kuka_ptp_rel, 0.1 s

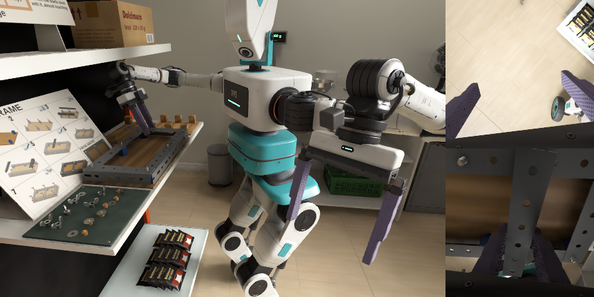R joints 93 49 -79 88 -65 108 -98, 423 -237 82, -32 22 -92, -59 -81 1, 37. L joints 87 129 -61 124 102 -97 18, 209 544 121, 25 9 -96, 36 -93 0, 128. Torso joints 319. Base. Camera 500 806 435, -33 -86 -40, -93 36 -1

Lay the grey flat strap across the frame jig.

R: PTP_REL {A1 0.64, A2 -1.26, A3 -0.95, A4 -0.44, A5 0.08, A6 -0.17, A7 -1.24}
R: GRIP(0.4)
L: GRIP(128.0)
